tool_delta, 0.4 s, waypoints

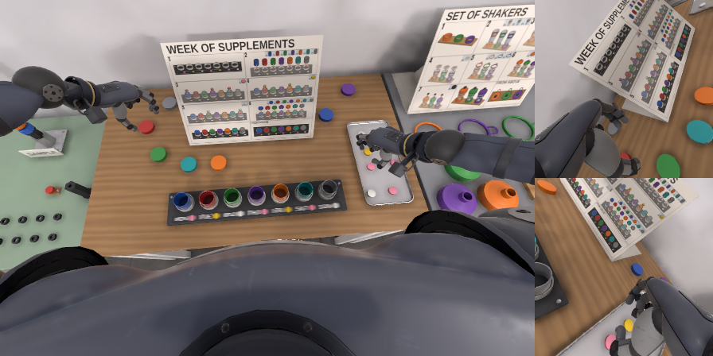R 302 607 307, 0 100 0, -55 0 84, 23, tips 17 22 107, 16 76 110, 6 44 74, -10 40 66, -21 39 60. L -345 521 382, 0 100 0, -57 0 -82, 58, tips 15 -10 124, 24 -83 126, 6 -83 125, -10 -40 66, -21 -39 60. Base. Head -6 69. Camera 673, 0 93 36, 100 0 0

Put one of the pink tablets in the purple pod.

R475474537500500500499t500500499i501497497m500500501r500500500l501500500 L500500500500500500499t500500500i500500500m500500500r500500500l501500499 B500500500 E500500
